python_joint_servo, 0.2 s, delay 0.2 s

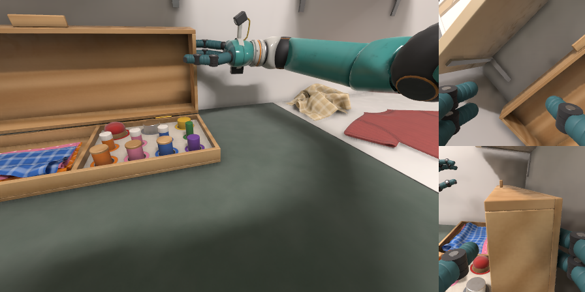R joints 64 41 -13 52 132 -76 -6, 651 -169 173, 20 98 1, 97 -20 14, 69, tips 0 -41 146, 12 45 147, -12 44 147. L joints 15 2 9 139 14 -27 35, 507 256 250, 97 -4 25, 15 -70 -70, 66, tips 0 42 146, 12 -41 147, -12 -41 147. Torso joints 414. Base. Head -24 30. Camera 183 -37 209, 79 -35 -50, -41 -91 0
right.servo_j([1.116, 0.718, -0.224, 0.913, 2.303, -1.326, -0.101])
right.gripper.move(0.069)
right.move_thumb(0.000, -0.041, 0.146)
right.move_index(0.012, 0.045, 0.147)
right.move_middle(-0.012, 0.044, 0.147)
left.servo_j([0.258, 0.034, 0.159, 2.431, 0.248, -0.474, 0.615])
left.gripper.move(0.066)
left.move_thumb(0.000, 0.042, 0.146)
left.move_index(0.012, -0.041, 0.147)
left.move_middle(-0.012, -0.041, 0.147)
torso.move(0.414)
base.move(0.000, 0.000, 0.000)
head.move(-0.418, 0.524)

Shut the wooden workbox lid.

right.servo_j([1.116, 0.747, -0.248, 0.939, 2.325, -1.407, -0.243])
right.gripper.move(0.062)
right.move_thumb(0.000, -0.042, 0.146)
right.move_index(0.012, 0.037, 0.146)
right.move_middle(-0.012, 0.037, 0.147)
left.servo_j([0.255, 0.035, 0.158, 2.430, 0.249, -0.470, 0.614])
left.move_thumb(0.000, 0.042, 0.145)
